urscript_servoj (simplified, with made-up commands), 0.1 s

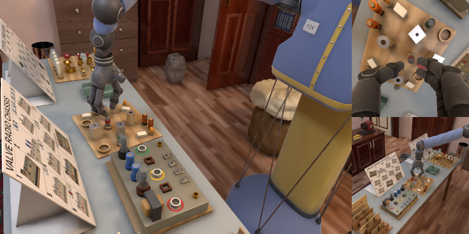R joints 105 31 -121 84 -68 15 112, 882 -251 100, 0 0 -100, 86 50 0, 29, tips 0 -26 176, 15 25 178, -15 25 178. Torso joints 690. Base. Camera 1089 616 651, -42 -72 -55, -89 46 8
servoj([1.8286, 0.5465, -2.1091, 1.4695, -1.1904, 0.2544, 1.9577])
rq_move(207)
set_thumb([0.000, -0.026, 0.176])
set_index([0.015, 0.025, 0.178])
set_middle([-0.015, 0.025, 0.178])
set_torso([0.690])
set_base([0.000, 0.000, 0.0000])

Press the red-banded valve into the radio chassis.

servoj([1.8224, 0.5470, -2.1101, 1.4687, -1.1866, 0.2466, 1.9578])
set_base([0.000, 0.000, 0.0003])
